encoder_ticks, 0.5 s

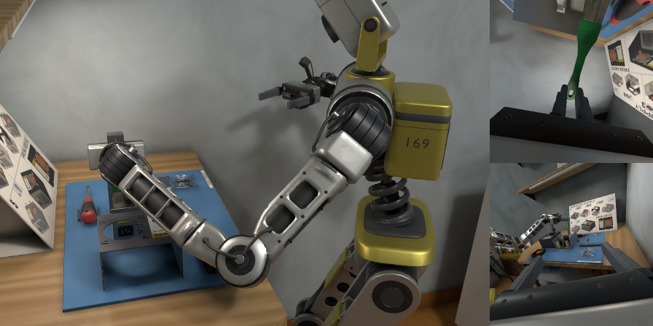R joints -38 30 55 134 -51 69 -58, 285 -285 208, 60 80 -7, 80 -60 -4, 110. L joints 36 34 -19 92 -84 54 133, 572 134 193, 50 -85 -18, 86 50 1, 15. Torso joints 414. Base. Camera 49 1090 612, 21 -89 -40, -97 -24 2
1611,2392,2673,3569,1467,2828,1392,110,2461,2436,1832,3099,1093,2662,3562,15,414,0,0,2048

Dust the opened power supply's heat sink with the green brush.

1611,2393,2673,3568,1467,2827,1392,110,2446,2442,1829,3130,1082,2648,3582,0,414,0,0,2048
